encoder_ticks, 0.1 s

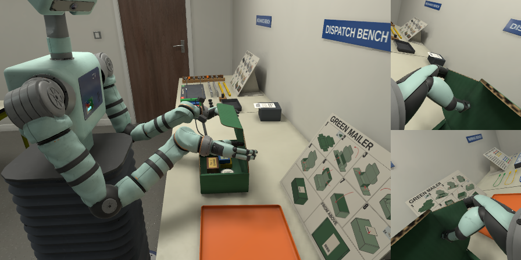R joints 23 8 -28 103 -24 -73 158, 577 -114 181, 89 39 -24, 40 -92 -1, 55, tips 12 7 105, 17 75 105, 4 73 106. L joints 16 -3 -8 106 -21 -53 126, 582 169 180, 87 -43 -25, -44 -90 0, 55, tips 13 -6 104, 17 -75 105, 3 -73 105. Torso joints 299. Base. Camera 415 -852 585, 0 91 -41, 100 -3 -5
2311,2140,1734,3217,1776,1212,3842,55,12,7,105,17,75,105,4,73,106,2229,2015,1961,3255,1809,1446,3478,55,13,-6,104,17,-75,105,3,-73,105,299,0,0,2048

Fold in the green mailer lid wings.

2313,2079,1736,3184,1705,1150,3891,53,12,7,105,18,72,106,4,73,106,2232,1981,1937,3237,1688,1392,3588,53,13,-6,105,18,-72,105,3,-73,105,299,0,0,2048
